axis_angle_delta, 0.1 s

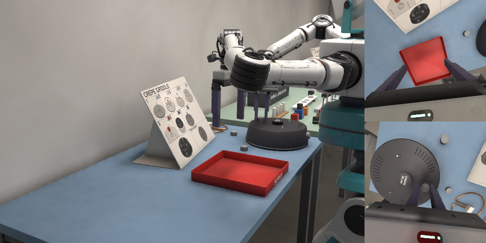R 458 -87 96, 0 0 -100, 90 43 0, 29. L 345 323 186, 0 0 -100, 0 -100 0, 128. Base. Camera -369 1374 502, 64 -73 -25, -75 -66 0

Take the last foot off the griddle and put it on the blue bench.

right rotation: 0.00 0.00 1.00 2.5; gripper: 0.0
left position: 0.0 0.0 0.0
base: 0.0 0.0 0.0
